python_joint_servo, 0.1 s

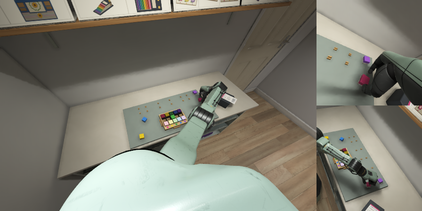R joints 66 58 30 25 -60 -46, 487 -682 67, 0 -1 -100, 89 -46 0, 25, tips 19 26 148, 19 87 150, 8 52 90, -13 49 79. Torso joints 615. Base. Camera 96 -35 787, 54 -28 -79, -46 -89 0
arm.servo_j([1.146, 1.008, 0.532, 0.440, -1.047, -0.799])
arm.gripper.move(0.025)
arm.move_thumb(0.019, 0.026, 0.148)
arm.move_index(0.019, 0.087, 0.150)
arm.move_middle(0.008, 0.052, 0.090)
arm.move_ring(-0.013, 0.049, 0.079)
torso.move(0.615)
base.move(0.000, 0.000, 0.000)

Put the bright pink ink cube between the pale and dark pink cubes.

arm.servo_j([1.147, 1.012, 0.494, 0.450, -1.016, -0.820])
arm.move_thumb(0.019, 0.025, 0.148)
arm.move_index(0.019, 0.088, 0.150)
